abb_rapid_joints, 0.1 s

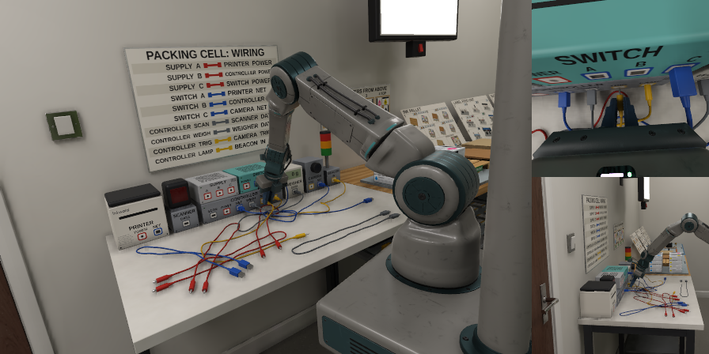R joints -2 50 -26 91 59 23 -50, 711 -175 34, 47 -10 -88, -21 -98 0, 11. Torso joints 480. Base. Camera -139 569 415, 73 -64 -25, -68 -73 -10
MoveAbsJ [-2.1,50.0,-26.4,90.6,58.8,22.7,-49.9], vmax, fine, tool0;
g_MoveTo 10.6;
Set_torso [479.9];
Set_base [0.0,0.0,0.0];

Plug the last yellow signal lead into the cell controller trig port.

MoveAbsJ [-2.3,51.4,-27.2,88.3,58.2,23.7,-48.3], vmax, fine, tool0;
g_MoveTo 0.0;
